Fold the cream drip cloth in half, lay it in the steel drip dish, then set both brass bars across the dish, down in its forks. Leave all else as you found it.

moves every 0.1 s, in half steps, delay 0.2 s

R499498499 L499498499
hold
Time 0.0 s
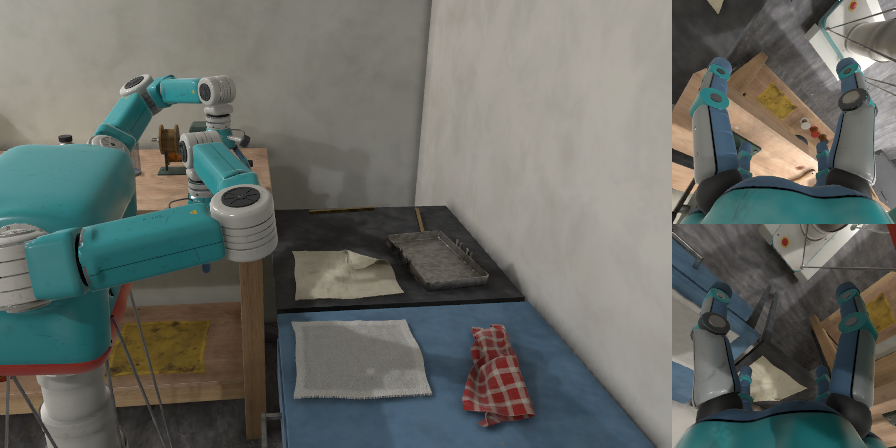C523 R437633518500600500485500599126t500427623i572500623m500572623r428500623e465589453 L429620599499600500515500401126t500573623i573500623m500427623r427500623e372579641

Le495488497
hold
Le493484495
R499496501 L499498501
Le493486495
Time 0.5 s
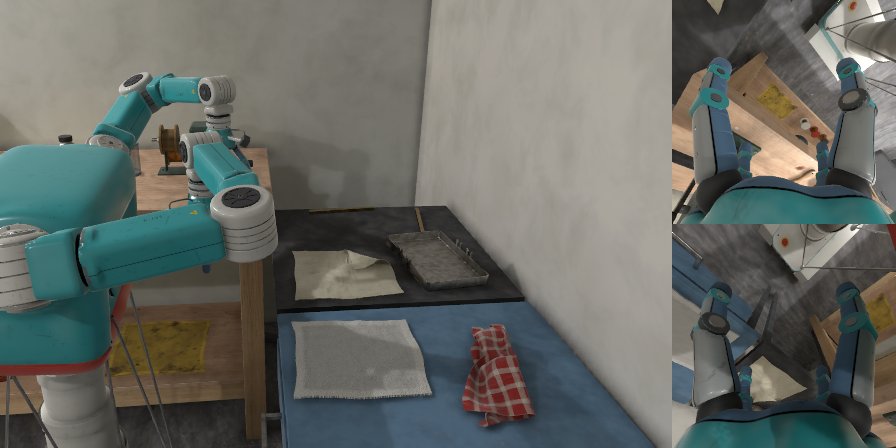C523 R437633518500600500485500599126t500427623i572500623m500572623r428500623e465589453 L429620599499600500515500401126t500573623i573500623m500427623r427500623e371577640

hold
Le495488497
hold
hold
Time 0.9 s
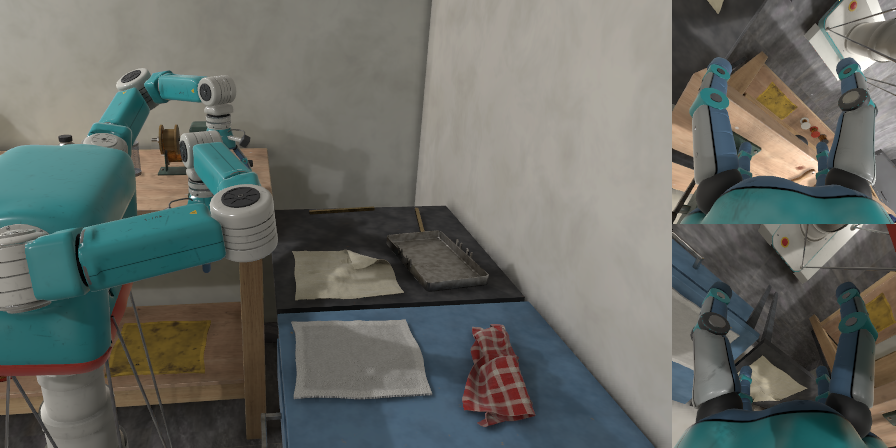C523 R437633518500600500485500599126t500427623i572500623m500572623r428500623e465589453 L429620599499600500515500401126t500573623i573500623m500427623r427500623e370574640

Le497492497
hold
hold
Le497492497
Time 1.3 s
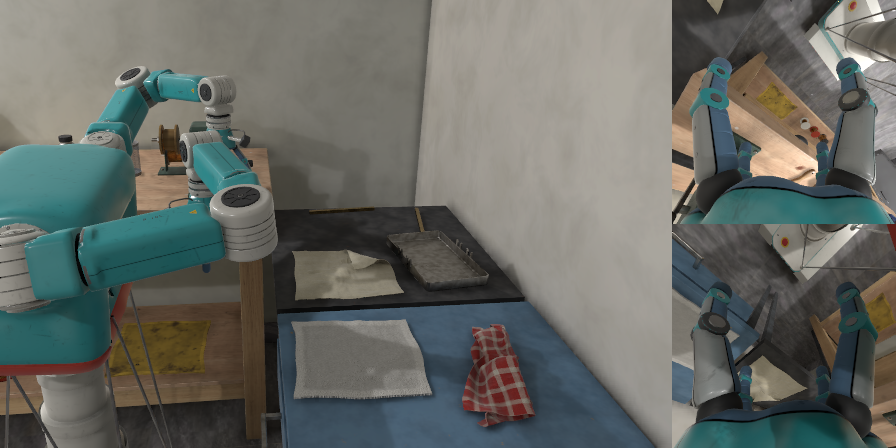C523 R437633518500600500485500599126t500427623i572500623m500572623r428500623e465589453 L429620599499600500515500401126t500573623i573500623m500427623r427500623e369573639

hold
hold
Le496490496
hold
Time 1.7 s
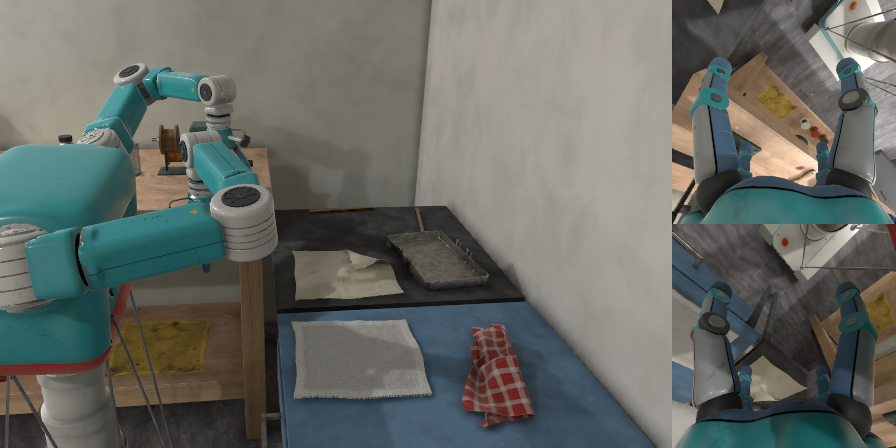C523 R437633518500600500485500599126t500427623i572500623m500572623r428500623e465589453 L429620599499600500515500401126t500573623i573500623m500427623r427500623e369572639

hold
hold
hold
hold
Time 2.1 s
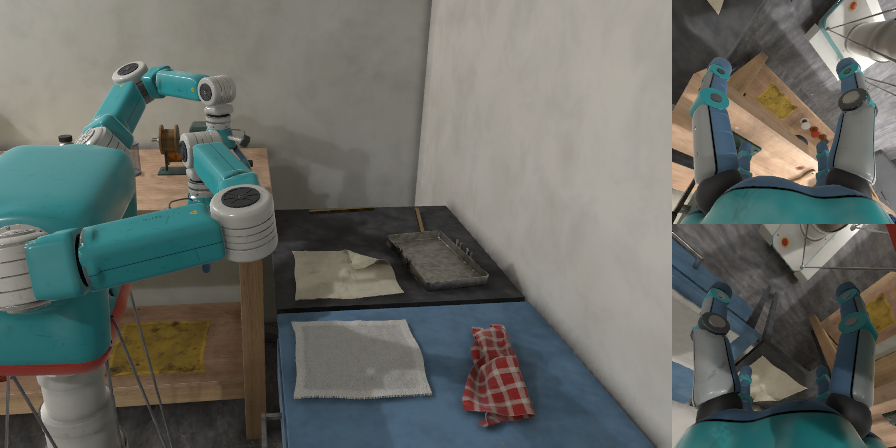C523 R437633518500600500485500599126t500427623i572500623m500572623r428500623e465589453 L429620599499600500515500401126t500573623i573500623m500427623r427500623e369570638

hold
Li502500499r498500499
Li508500496r492500496
Li514500492r486500492
Li519500488r481500488
Li514500491r486500491
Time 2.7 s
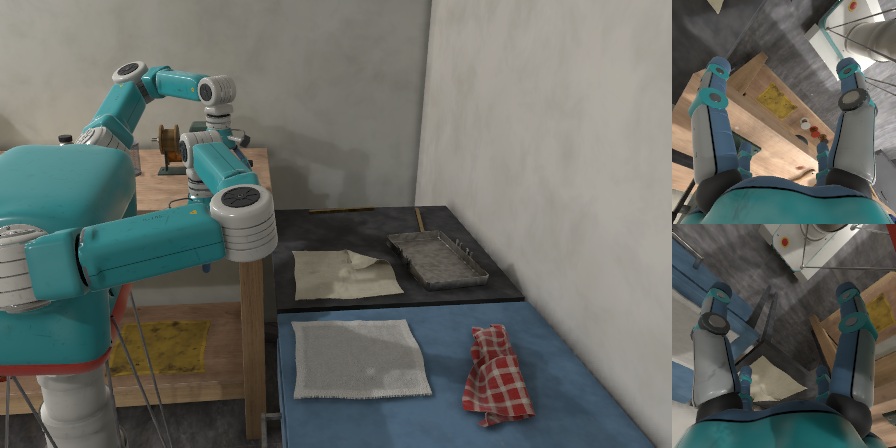C523 R437633518500600500485500599126t500427623i572500623m500572623r428500623e465589453 L429620599499600500515500401126t500573623i577500621m500427623r423500621e369570638

Li511500492r489500492
Li505500496r495500496
Li503500497r497500497
hold
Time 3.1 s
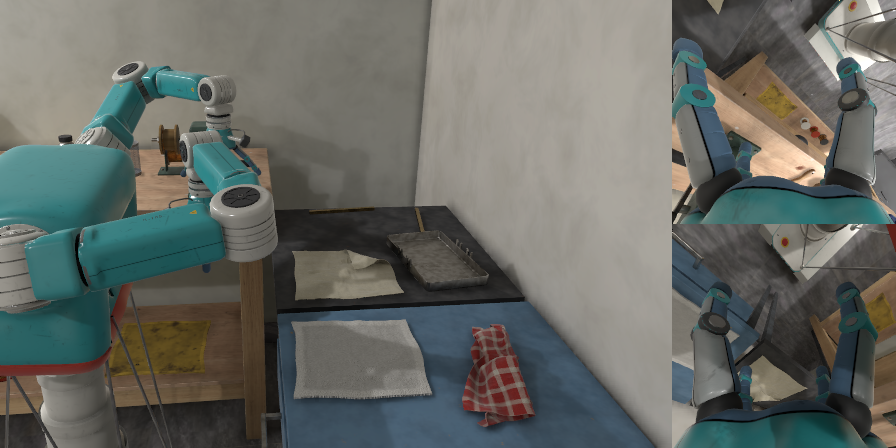C523 R437633518500600500485500599126t500427623i572500623m500572623r428500623e465589453 L429620599499600500515500401126t500573623i593500611m500427623r407500611e369570638

Ri502500499r498500499
Ri509500496r491500496 Lr499500500
Ri512500494r488500494
Ri519500488r481500488 Li500500501
Ri515500490r485500490
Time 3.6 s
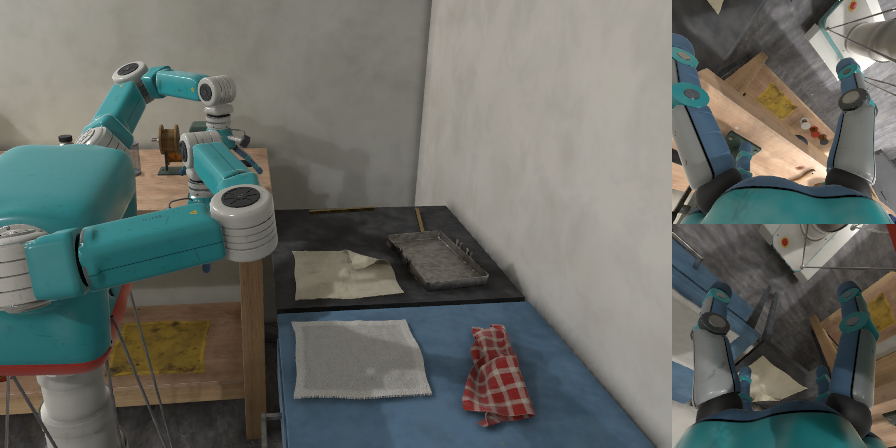C523 R437633518500600500485500599126t500427623i577500621m500572623r423500621e465589453 L429620599499600500515500401126t500573623i596500608m500427623r403500608e369570638

Ri511500492r489500492 Li500500501
Ri506500495r494500495
hold
Rt500501500m500499500 Lt500499500i501500499m500501500
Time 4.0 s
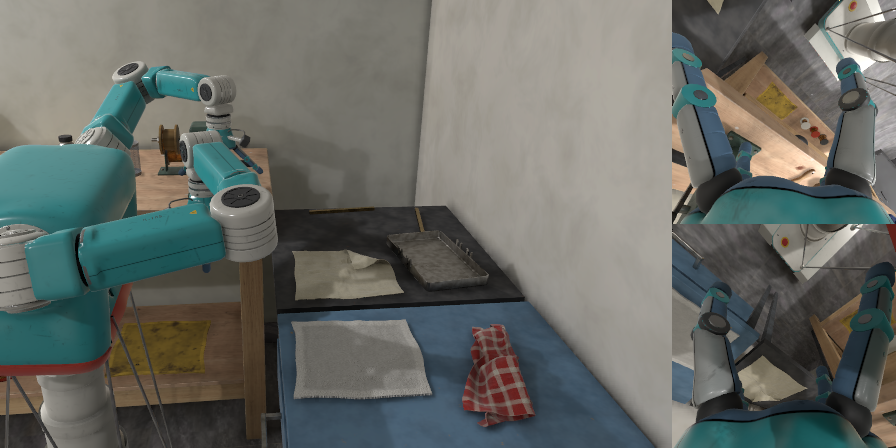C523 R437633518500600500485500599126t500427623i594500611m500572623r406500611e465589453 L429620599499600500515500401126t500573623i596500609m500427623r404500609e369570638

R504502496499494499500t500509500m500491500 L508504491500494500500t500491500m500509500
R513508491499486499500t500512500m500488500 L524512479501486501500t500488500m500512500
R525514486497476497500t500511500m500489500 L543522464503474503500t500489500m500511500
R535518479496466496500t500508499m500490499 L558530451503464503500t500492500m500511500
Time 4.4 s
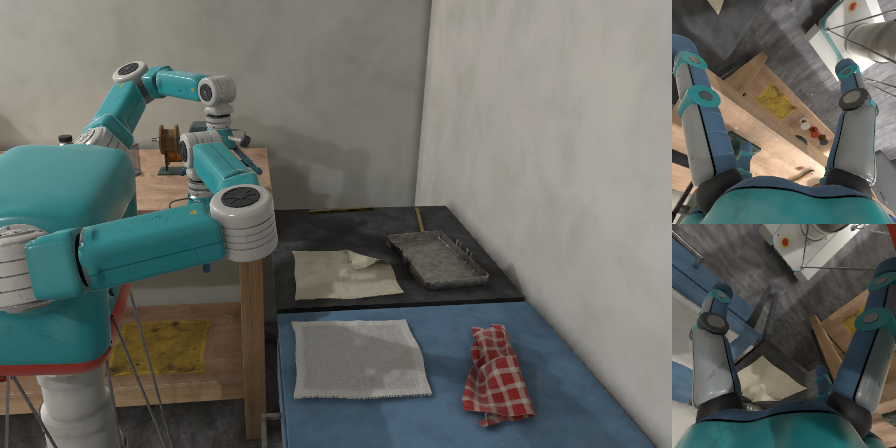C523 R437633518501600500482501598121t500433624i596500609m500567624r404500609e466590452 L430621598499600500518500402121t500567624i595500610m500433624r404500609e372569638

R541522477495460494500t500506500m500490500 L567536443503458503500t500494500m500511500
R542526476495456494500t500505500m500489500 L570538440503456503500t500495500m500511500e609472457
R544526474495456494500t500506500m500488500 L571540439505456503500t500495500m500511500e609476448
R544526474493456493500t500507500m500489500 L573540438505454503500t500494500m500511500e605484441
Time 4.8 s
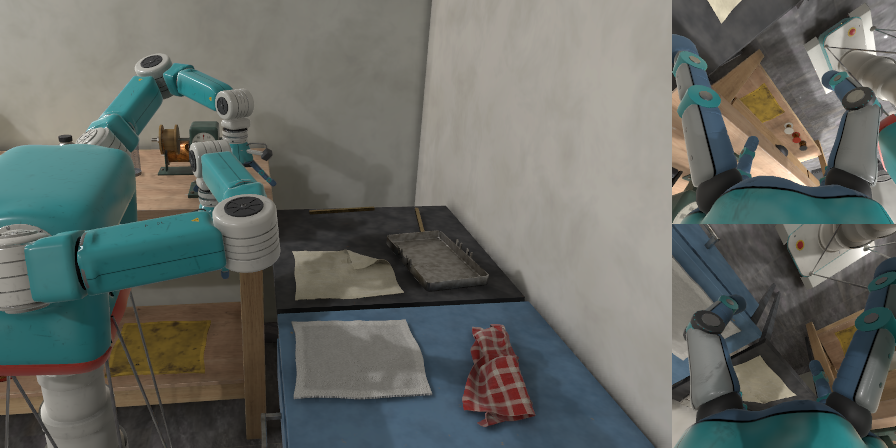C523 R444637514504600498461504592099t500443623i596500609m500555623r404500609e467592448 L441627589496600501540503408099t500557624i595500610m500445624r404500609e387564633

R544524474493456493500t500508500m500489500 L573540438503454503500t500492500m500511500
R541524474495456494500t500508500m500488500 L574538439503454503500t500492500m500512500
R541524474495456494500t500507500m500488500 L573538438504454502500t500492500m500512500
R544524474493456493500t500507500m500487500 L573540438504456502500t500493500m500513500
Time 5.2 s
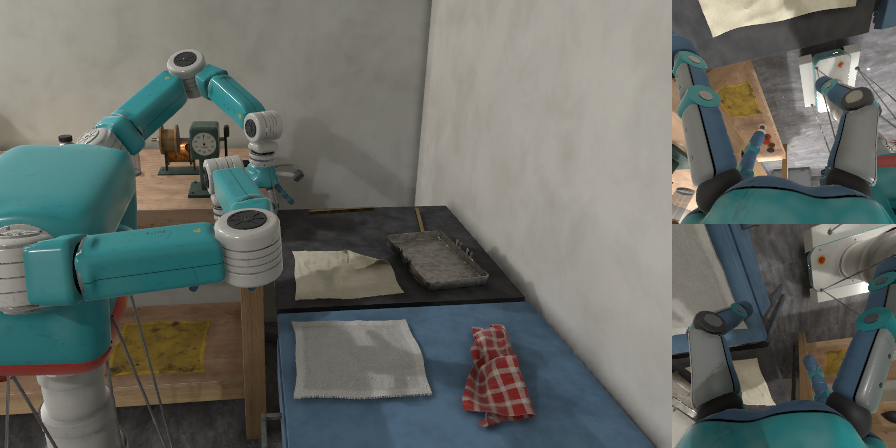C523 R455644508511599495431511571075t500452623i596500609m500541623r404500609e469595440 L459638574492600503571508430076t500548624i595500610m500459624r404500609e416561617

R544526474493454493500t500511500m500487500 L571540439503456503500t500489500m500513500
R542526476495454494500t500512500m500488500 L573540440503454503500t500488499m500512499
R540524475495458494500t500512500m500494500 L568536442504456504500t500487499m500507499
R538520477495462494500t500513500m500495500 L563534447505460503500t500487500m500505500
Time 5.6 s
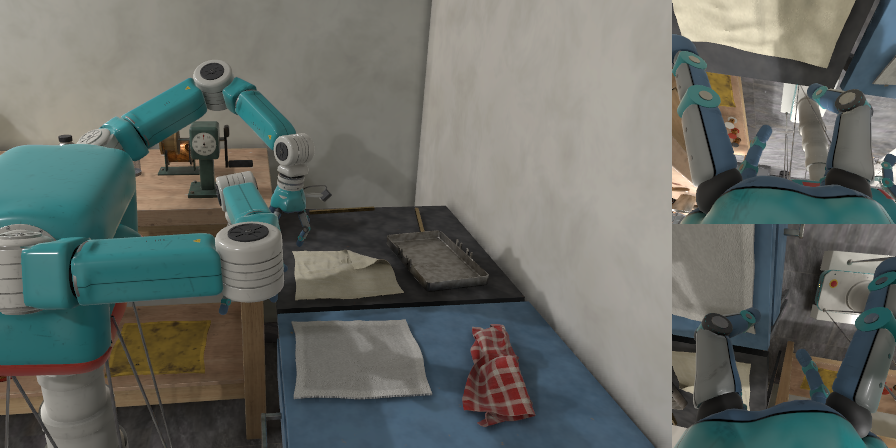C523 R465650502517598495412518544050t500463623i596500609m500526624r404500609e470597433 L475647561488599503590512458050t500537624i595500610m500474624r404500609e433567601

R529516482496468496500t500506500m500497499 L551528458503468500500t500489500
R521512487497476497500t500509496i498500502m500484493r502500502 L536518468500476500500t500493497i500500499m500514494r501500501
R510506494497486497500t500504500i501500500m500499500r499500500 L519508483500486500500t500497500i501500499m500501500r500500499
R503500497t500506498i499500501m500493497r501500501 L507502493t500499501i503500498
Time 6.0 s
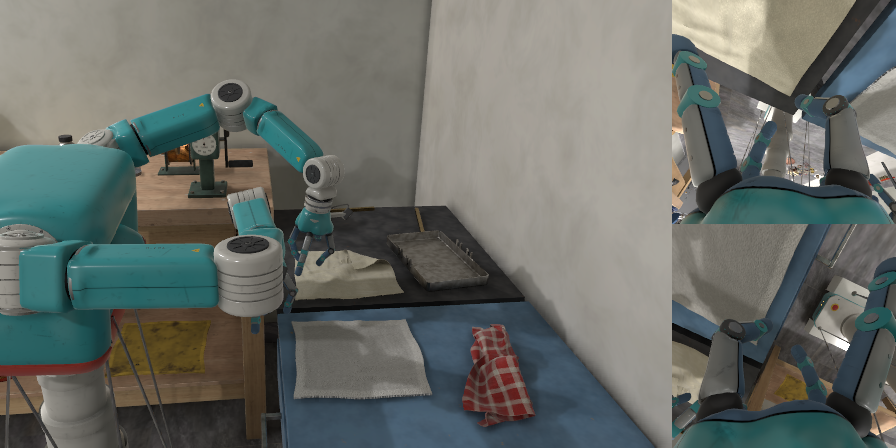C523 R473655498521598497404522519031t500476623i596500609m500520623r404500609e470599428 L488655550485599502598515484029t500522623i595500610m500480623r404500609e442575588

Rt500511496i497500503m500487493r503500503 Li502500498
Rt500501500i500500499m500501500r500500499 Li502500498m500497501r497500497
Rt500497503i502500498m500509504r498500498 Lr497500497
hold
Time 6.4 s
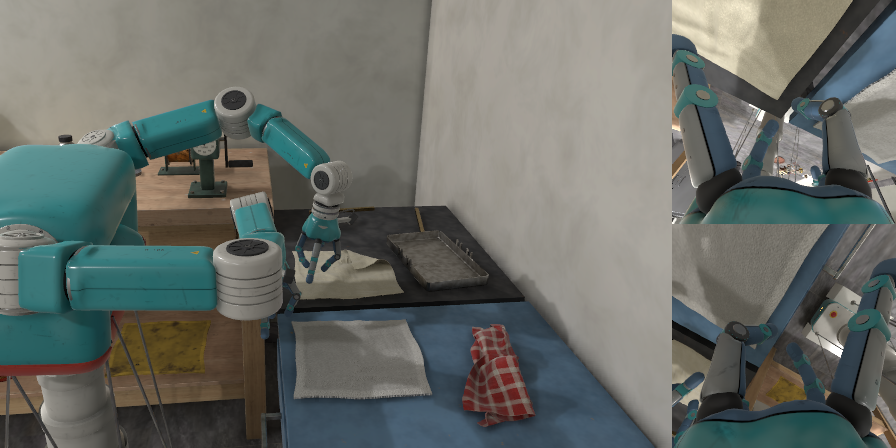C523 R474656497523597497404523515013t500484621i594500610m500510619r406500610e470599428 L490656549484599502598516488025t500520623i595500610m500482623r406500611e442576587

L497494500
R497494500t500499500 L497492500
hold
Rm500501500 L497496500
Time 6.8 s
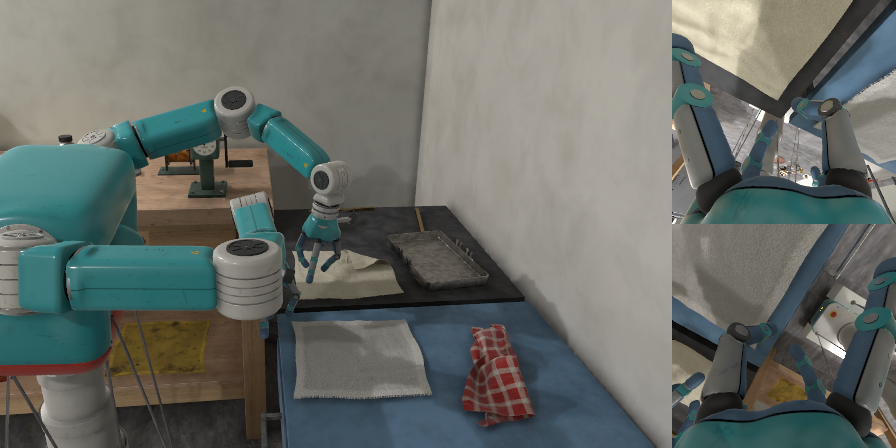C523 R474655497523597496404523515024t500481624i596500609m500518623r404500609e470599428 L490656549485599502598515488026t500520623i596500609m500481623r407500611e442576587

hold
hold
B501500502
B507500511
B517500527
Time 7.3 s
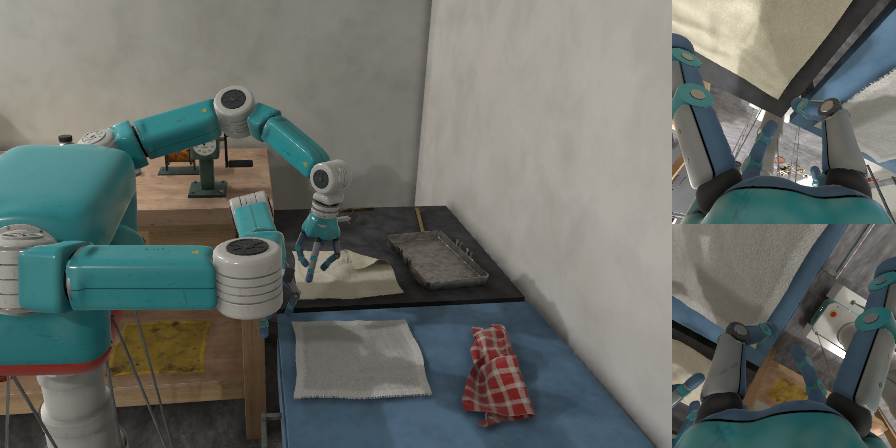C523 R474655497523597496404523515026t500480623i596500608m500519623r404500608e470599428 L490655549485599502598515488026t500520624i596500609m500480623r407500611e442576587

L501500504 B527502545
R501500504 B535503557
B540505561
B542507555
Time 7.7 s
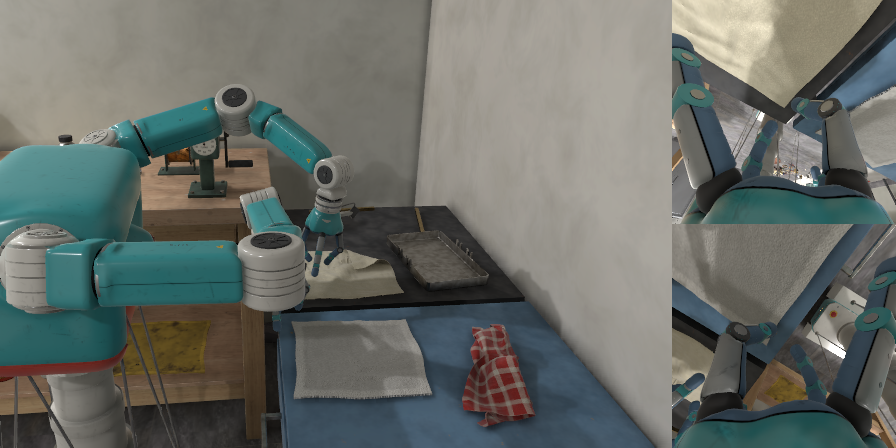C523 R480655505523597498403523508026t500480623i596500608m500520623r404500608e481599436 L492655558485599501599515495026t500520623i596500609m500480623r407500611e442576593

B538508543
B531510525
B522512508
R496494495 L496494495 B512513490
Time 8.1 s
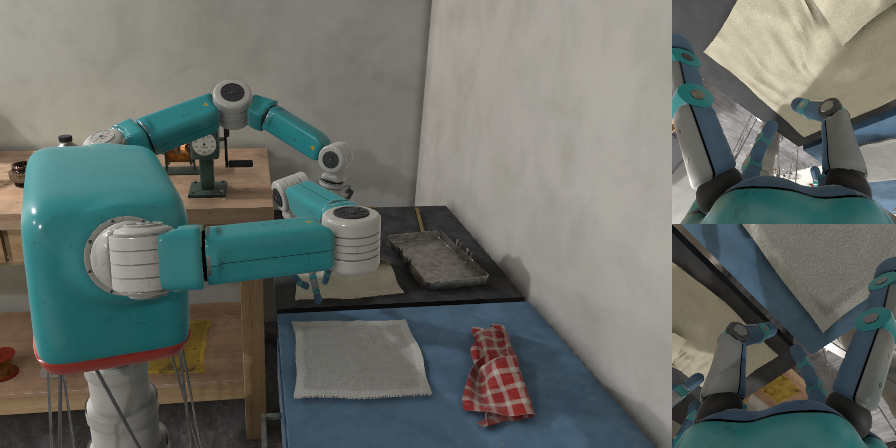C523 R494655535522597503404523485026t500480623i596500608m500520623r404500608e513599469 L493656589485599497597516519026t500520623i596500609m500480623r407500611e435576611

B512514477
L497494493 B522512478
L502500506 B533512468
B533511459
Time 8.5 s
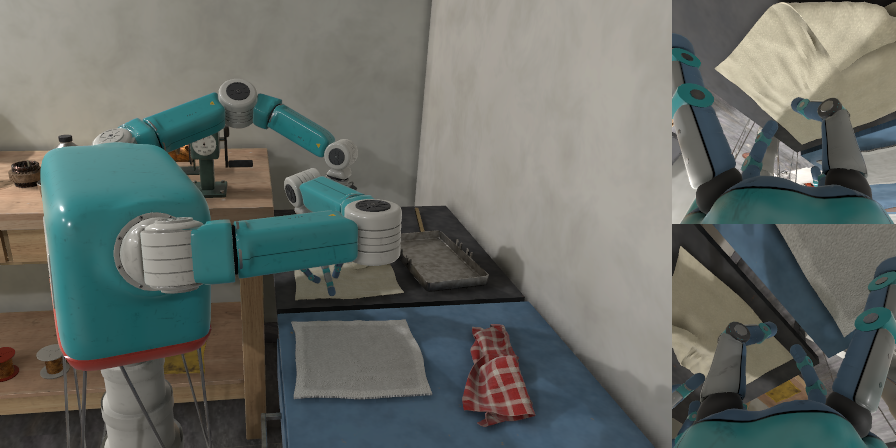C523 R498654538523597504404523483026t500480623i596500608m500520623r404500608e519599472 L496654592485599497597515520026t500520623i596500609m500480623r407500611e441576614

B522510460
R490492493
hold
hold
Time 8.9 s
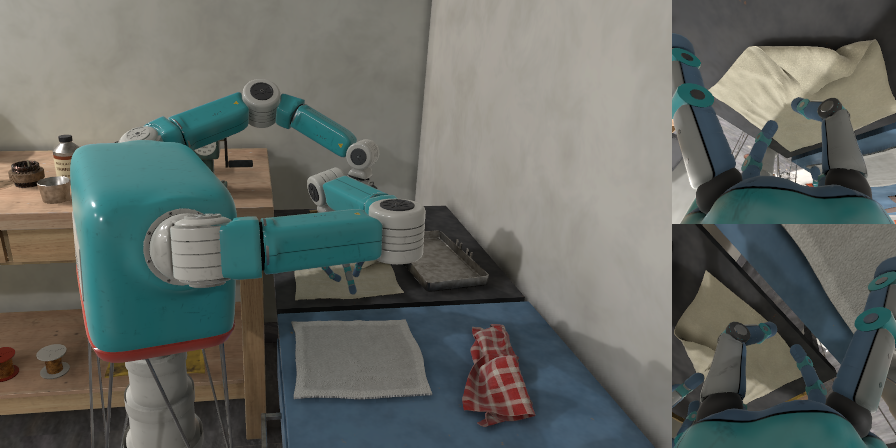C523 R510655537522597502403522490026t500480623i596500608m500520623r404500608e522599468 L512656591484599497598516514026t500520623i596500609m500480623r407500611e456576615

hold
hold
hold
hold
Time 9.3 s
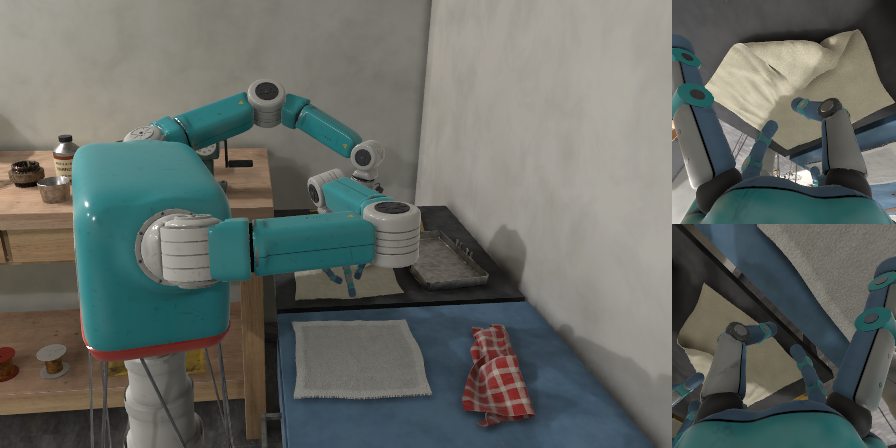C523 R510655536523597502403523491026t500480623i596500608m500520623r404500608e523599468 L512655590484599498598516513026t500520623i596500609m500480623r407500611e457576615

hold
R500498500
B500500500
L499508498
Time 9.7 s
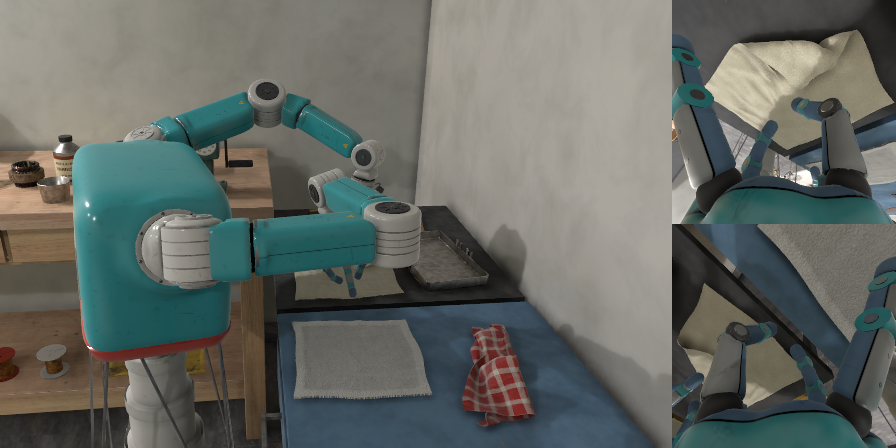C523 R510655536523597502403523491026t500480623i596500608m500520623r404500608e523599468 L512655590485599498598515513026t500520623i596500609m500480623r407500611e457576615

L499528498
L501548497
L503558496
L501554497
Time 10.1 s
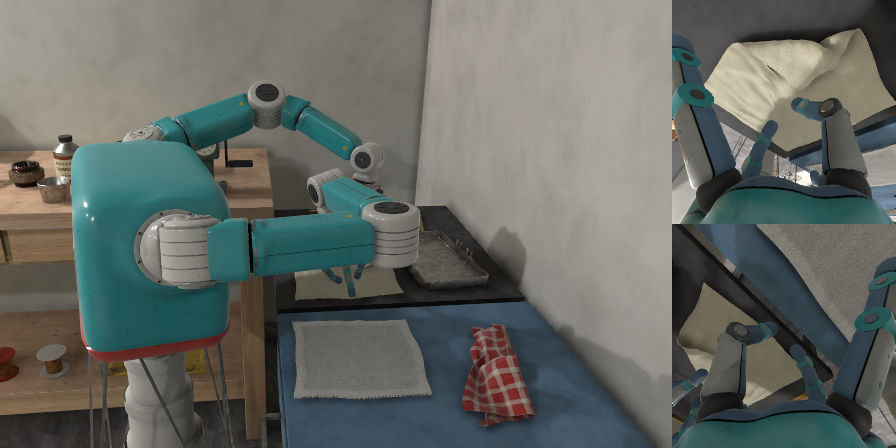C523 R509655536523597502403523491026t500480623i596500608m500520623r404500608e523599468 L512660590485599498598516513026t500520623i596500609m500480623r407500611e458580615

L501542497
L501524497
L499508498
hold
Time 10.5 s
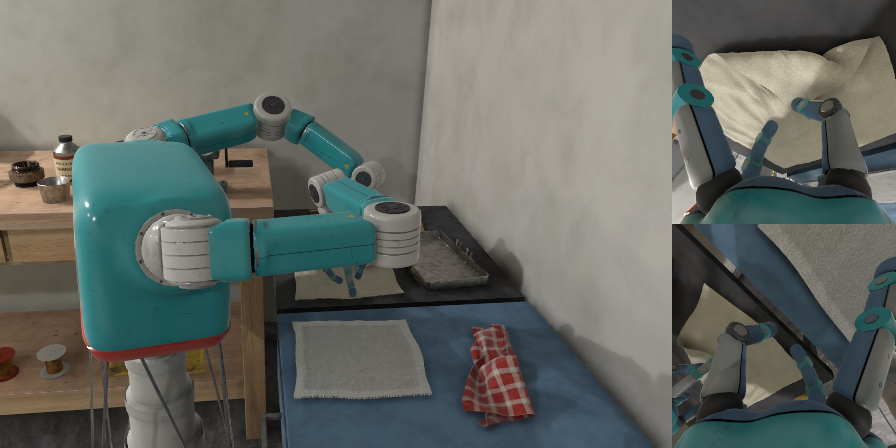C523 R510655536523597502403523491026t500480623i596500608m500520623r404500608e523599468 L513671590484599498598516513026t500520623i596500609m500480623r407500611e460586614

hold
hold
L500500500
L500504500
L499506498
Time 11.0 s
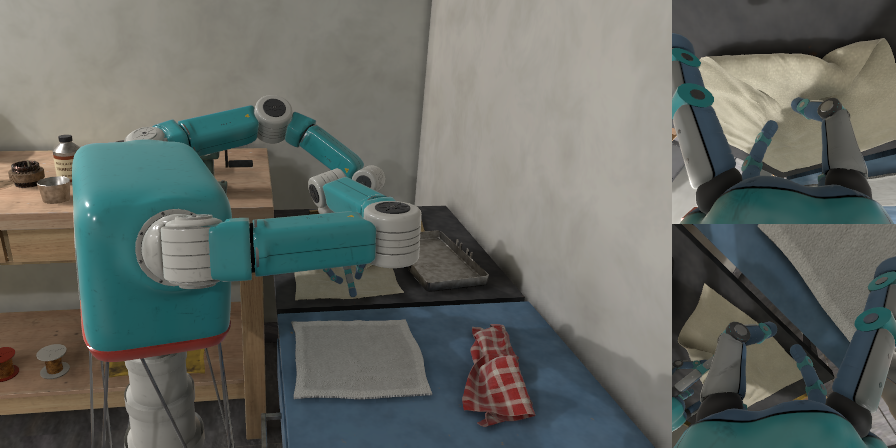C523 R510655536523597502403523491026t500480623i596500608m500520623r404500608e523599468 L513671590485599498598515513026t500520623i596500609m500480623r407500611e460586614

L497508499503500501500
L498508501
L500508500
L499508498
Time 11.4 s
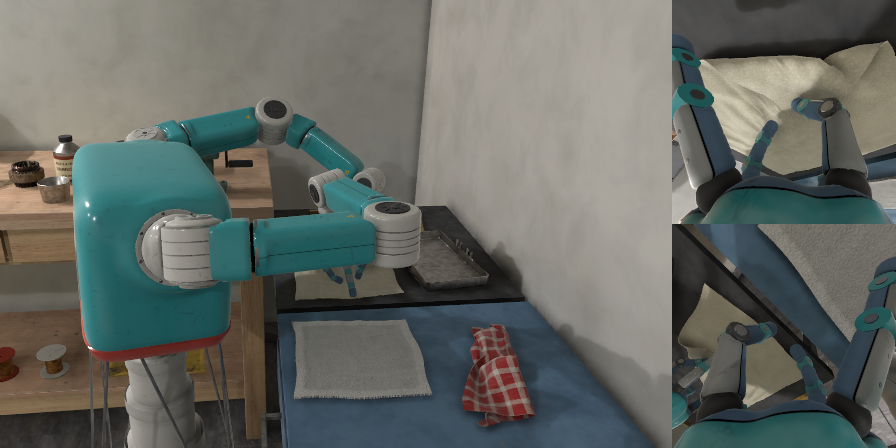C523 R510655536523597502403523491026t500480623i596500608m500520623r404500608e523599468 L513673590484599499598516513026t500520623i596500609m500480623r407500611e461587613

L497508499
L499506503
L497496499
hold
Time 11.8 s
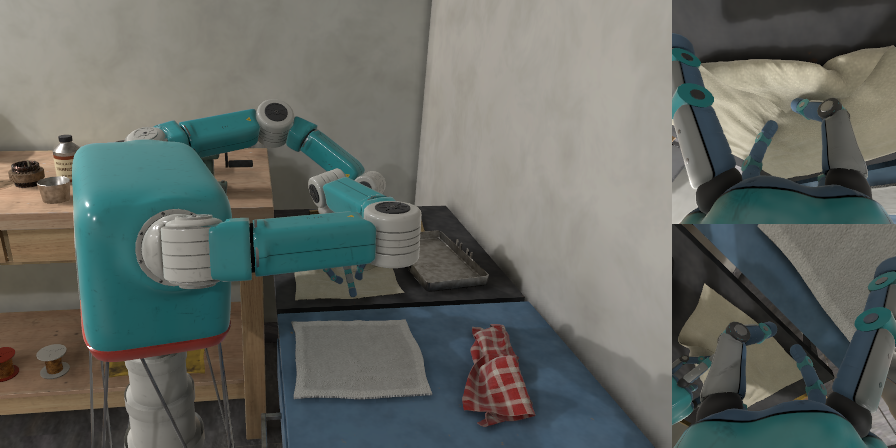C523 R510655536523597502403523491026t500480623i596500608m500520623r404500608e523599468 L513675590485599499598515513025t500519623i596500609m500480623r407500611e461588613

hold
hold
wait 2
L508498516
L517498529
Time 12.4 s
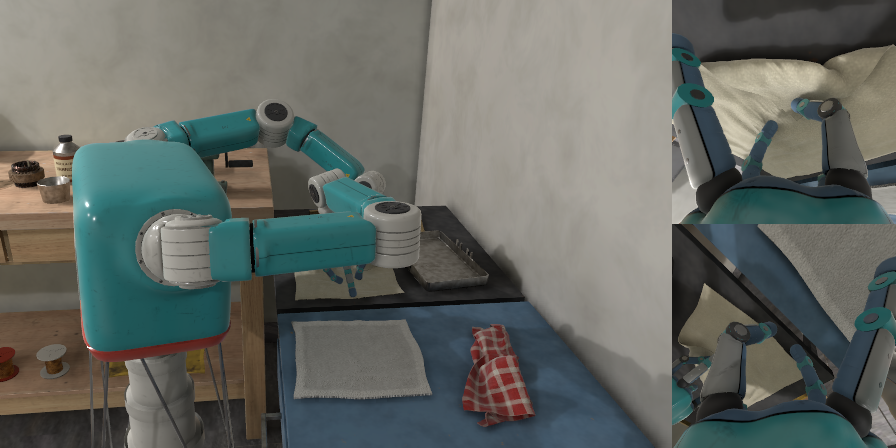C523 R510655536523597502403523491026t500480623i596500608m500520623r404500608e523599468 L513675590484599499598516513026t500520623i596500609m500480623r407500611e461588613

L514498522
Lt500501500
hold
hold
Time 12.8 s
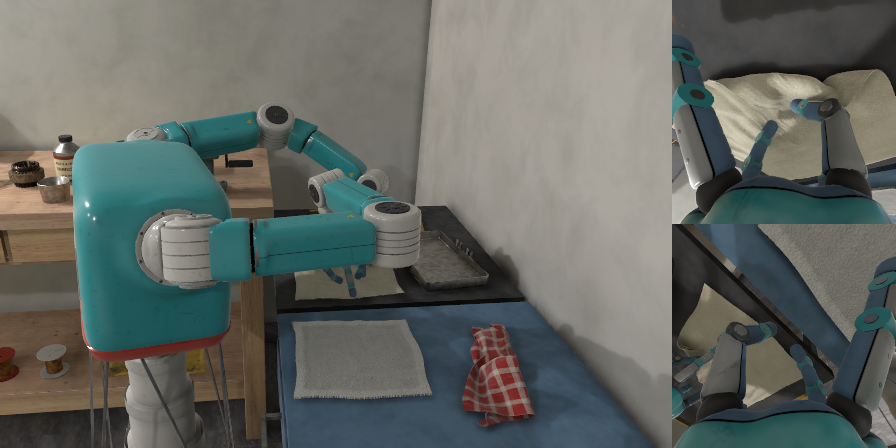C523 R510655536523597502403523491026t500480623i596500608m500520623r404500608e523599468 L516675594484599499598516513025t500519623i596500609m500480623r407500611e461590613

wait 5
R498500505 L509498513t500502501
R497502513 L518500527
R498504517 L523500535t500501500
R497504520 L524498542t500501500
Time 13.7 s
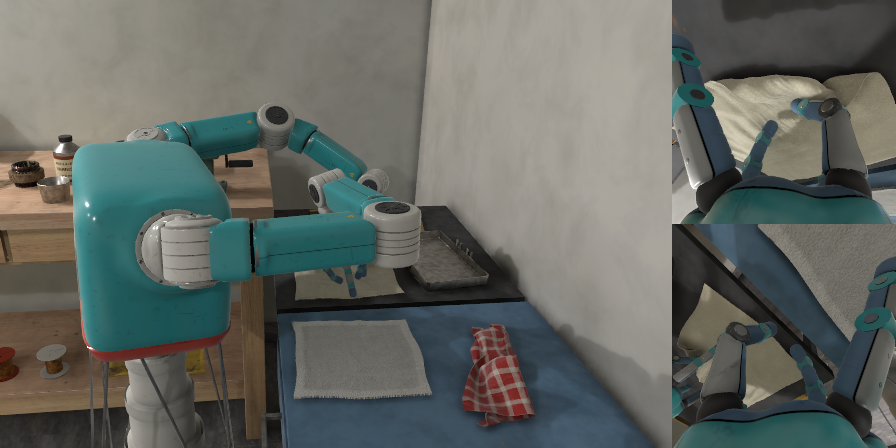C523 R510655537523597502403523491026t500480623i596500608m500520623r404500608e523599469 L517675596484599499598516513026t500520623i596500609m500480623r407500611e462592613

R496504522 L527498543
R497504524 L527498543
R497506524 L526492541t500501501
R497508524 L522482538
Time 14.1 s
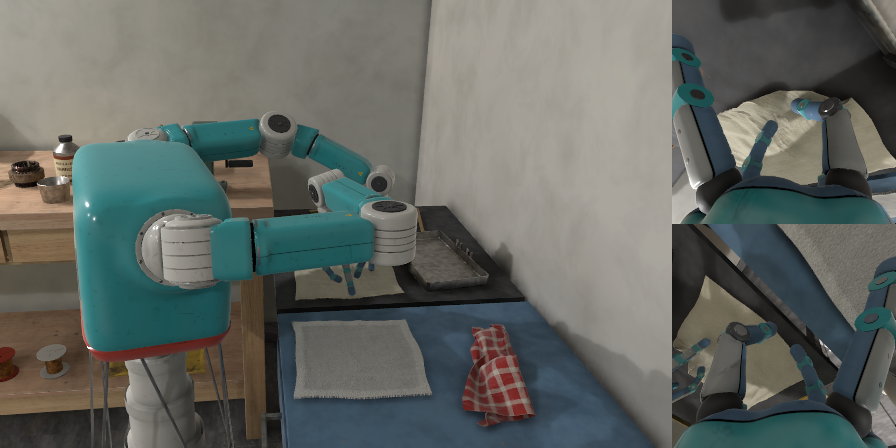C523 R509657542523597502403523491026t500480623i596500608m500520623r404500608e521600474 L523675604484599499598516513025t500519623i596500609m500480623r407500611e463598610

R497508529 L517464534
R495506530 L509452527501500497500t500499500
R496504522 L496460513501500493500
R497502513 L479476504503502487500
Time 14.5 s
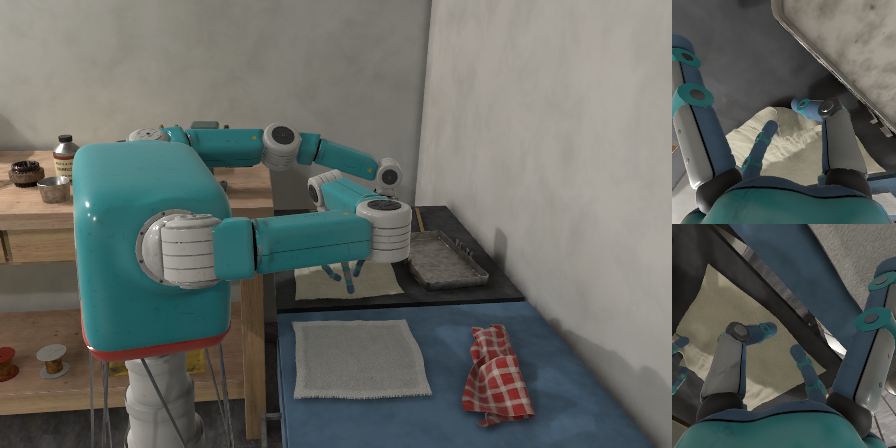C523 R509659547523597502403523491026t500480623i596500608m500520623r404500608e519602479 L528670612484599499598516513027t500520624i596500609m500480623r407500611e465600606

R498500510 L470486498503502487500
R497500508 L468486494500500487500
R497500508 L459488490502500481500
R497500508 L443488486502502478500
